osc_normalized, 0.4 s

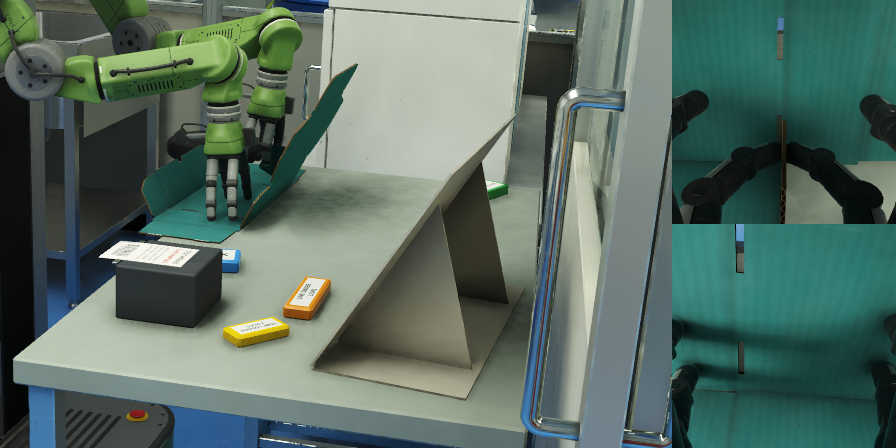R 399 -84 817, 10 1 -99, -10 99 0, 126, tips 19 -75 147, 18 74 147, -18 72 148, -18 -73 147. L 399 117 850, -9 1 -100, 4 100 0, 100, tips 18 58 146, 18 -58 147, -18 -7 142, -18 7 143. Base. Camera 933 -1877 1342, -18 94 -29, 98 20 6

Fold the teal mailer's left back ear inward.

[0.012, 0.003, 0.011, 0.012, -0.105, 0.008, -0.87, 0.000, 0.000, 0.000, 0.000, 0.000, 0.000, 0.000, 0.010, -0.008, 0.000, 0.000, 0.000, -0.048, 0.007, -0.121, -0.009, -0.457, 0.003, -0.58, 0.000, 0.000, 0.000, 0.000, 0.000, 0.000, 0.000, 0.000, 0.000, 0.000, 0.000, 0.000, 0.000, 0.000, 0.000]
